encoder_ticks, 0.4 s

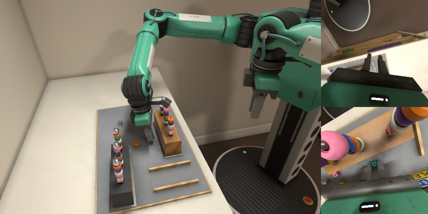R joints 100 33 -113 87 -71 74 -99, 628 -169 36, -13 10 -99, 55 84 1, 19. L joints 108 36 -85 118 109 -96 39, 454 104 240, 1 -1 -100, 71 71 0, 20. Torso joints 518. Camera 906 372 587, -42 -70 -57, -84 54 -3
3182,2422,765,3036,1241,2888,927,19,3277,2456,1076,3392,3293,959,2489,20,518

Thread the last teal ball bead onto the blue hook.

3270,2448,790,3067,1296,2967,936,14,3278,2456,1076,3392,3293,958,2489,21,518
